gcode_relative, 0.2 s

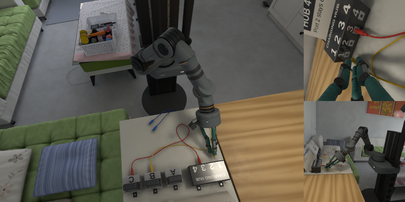R 654 123 800, 73 5 -69, -27 -89 -36, 14. Base. Camera 790 -115 1582, -50 0 -86, 15 99 -9

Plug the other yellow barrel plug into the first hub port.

G91 G1 X5.9 Y-0.1 Z-0.2 A0.0 B0.0 C0.5 S0.0
